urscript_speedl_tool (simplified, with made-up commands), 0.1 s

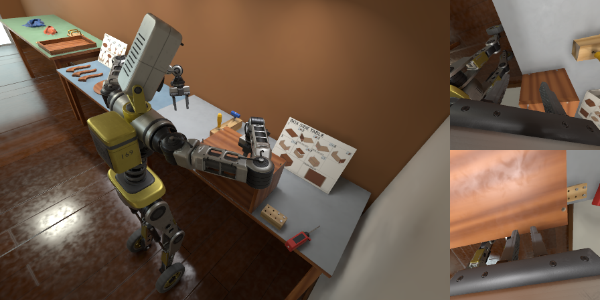R 180 754 786, 0 100 0, 76 0 -65, 23. L -187 747 1189, 13 94 -32, 93 0 36, 60. Base. Camera 1780, 6 66 75, 100 -9 0

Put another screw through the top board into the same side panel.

right: speedl(in_tool([0.026, 0.237, 0.029, 0.00, 0.00, 0.00]), a=5)
right: rq_move(203)
left: speedl(in_tool([0.000, 0.000, 0.000, 0.00, 0.00, 0.00]), a=5)
left: rq_move(115)
set_base([0.000, 0.000, 0.00])
